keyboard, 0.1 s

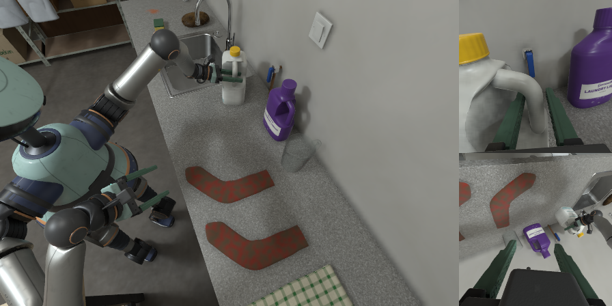R -180 557 247, 45 59 67, -43 -51 75, 64. L 62 708 847, 96 25 14, 15 0 -99, 34. Camera 881, 2 85 52, 100 -2 0

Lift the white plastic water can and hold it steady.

L> d2 f1
